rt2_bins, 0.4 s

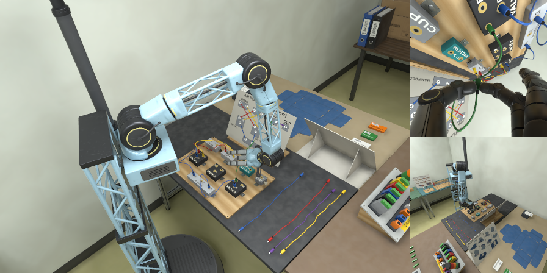R 565 136 165, -22 72 -66, -92 8 39, 5, tips 0 -16 158, 30 95 176, 0 12 160, -30 95 176. Camera 99 -960 1393, 17 74 -66, 94 -32 -11

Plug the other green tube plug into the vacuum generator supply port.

0 140 162 80 120 72 146 255 128 129 128 128 128 128 128 127 128 128 128 128
